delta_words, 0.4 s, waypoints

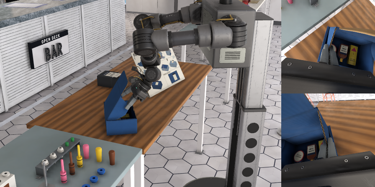R -104 793 1893, -83 55 -10, -9 3 99, 2. L -73 775 1685, -62 78 -10, -21 -4 98, 2. Base. Camera 924, 0 39 92, 100 1 0

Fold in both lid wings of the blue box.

R left 1 down 1 tipaway 0 close 2 L right 0 open 18 B500500500
